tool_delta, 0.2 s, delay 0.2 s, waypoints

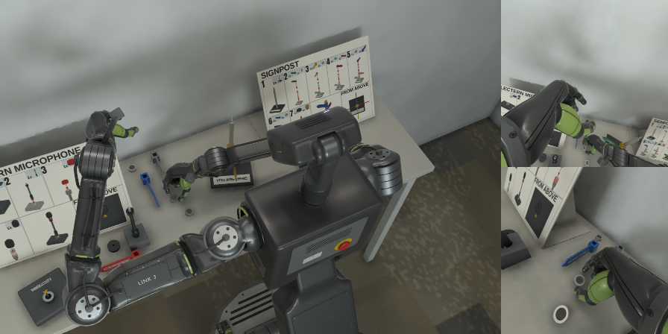R -166 1562 935, -21 93 -32, -83 0 55, 20, tips 15 22 124, 15 71 125, 6 44 74, -10 40 65, -22 39 59. L -248 1094 848, 48 64 59, 78 0 -63, 25, tips 15 -19 125, 15 -74 126, 7 -43 74, -10 -41 66, -21 -39 60. Base. Camera 1590, 4 83 56, 100 -5 0

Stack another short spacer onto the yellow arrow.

R495501515500501500502t500498501i500502501m499500500r500500501l500500500 L500500500499500500501t500500500i500500500m500500500r500500500l499500499 B500500500
